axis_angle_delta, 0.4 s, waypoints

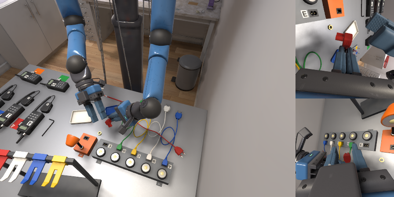R 496 4 195, 64 46 -62, 14 -86 -49, 35. L 454 42 141, -15 -75 -64, -41 -54 73, 6. Base. Camera 828 242 760, -62 -8 -78, -13 99 0

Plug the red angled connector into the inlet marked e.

right position: -0.5 1.7 -3.0; rotation: -0.08 0.59 0.80 4.0; gripper: 3.1
left position: 0.0 0.0 0.0; gripper: 0.0
